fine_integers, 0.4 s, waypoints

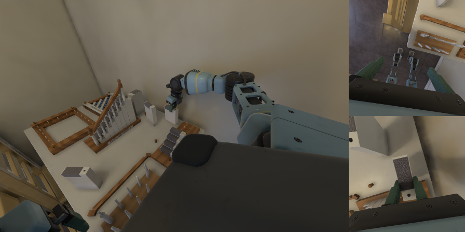R 515 -615 154, 21 -3 -98, -12 -99 0, 31. L 320 47 302, -1 0 -100, 2 -100 0, 110. Base. Head -57 38. Camera 147 -72 607, 43 -66 -62, -84 -55 0
51517,-61518,15438,31008,-1839,3330,3076,31998,4681,30177,-31396,-300,83,11000,0,0,0,-9915,6631

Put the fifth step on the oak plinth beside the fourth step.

40399,-53986,17772,31330,-486,3274,0,31981,4677,30226,-31393,-304,62,11000,-6,2,-1,-9911,6634
